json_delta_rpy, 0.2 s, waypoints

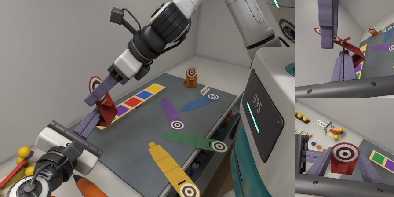R 520 -41 1157, 71 0 -70, 0 -100 -1, 67. L 522 -33 1101, 0 -100 0, -83 0 -55, 0. Base. Camera 288 351 1412, 20 -82 -53, -97 -23 -1

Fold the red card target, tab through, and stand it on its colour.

{"right": {"position": {"x": -0.1, "y": 0.1, "z": -1.0}, "rotation": {"roll": 0.4, "pitch": 0.3, "yaw": 0.4}, "grip": 0.47}, "left": {"position": {"x": -0.3, "y": -0.1, "z": 1.1}, "rotation": {"roll": -0.6, "pitch": -0.1, "yaw": -0.4}}, "base": {"forward": 0.0, "left": 0.0, "turn_left": -1.6}}
